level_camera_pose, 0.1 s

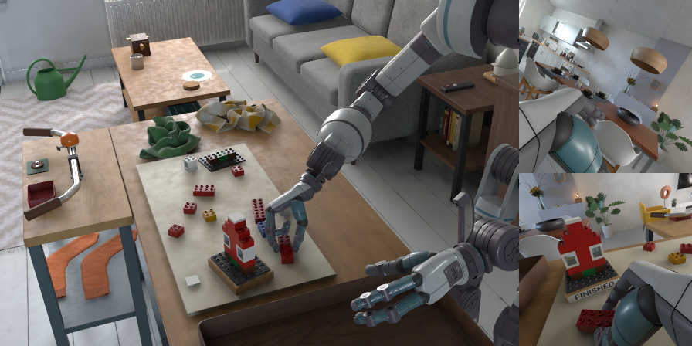R 28 998 1281, 0 76 -65, -100 2 2, 12, tips 21 36 153, 23 83 154, 9 54 89. L 161 743 824, -90 39 19, 29 22 93, 119, tips 21 14 152, 30 -130 154, 6 -130 154. Base. Camera 1030, -2 52 86, 100 4 0
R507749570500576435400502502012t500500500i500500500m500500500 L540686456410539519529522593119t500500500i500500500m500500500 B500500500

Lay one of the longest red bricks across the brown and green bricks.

R507749570500576435400502502000t501510497i501490498m500500497
